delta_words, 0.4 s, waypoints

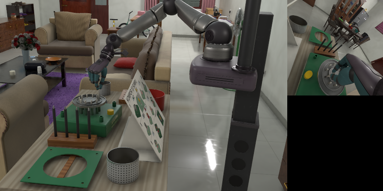R -202 468 1371, -3 100 -2, -60 -4 -80, 0, tips 16 37 124, 16 55 125, 7 44 68, -10 41 60, -22 40 55. Base. Camera 666, 1 35 94, 100 -3 0

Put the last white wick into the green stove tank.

R down 29 tipright 1t500504499i500495499m500500500r500500499l500500500 B500500500
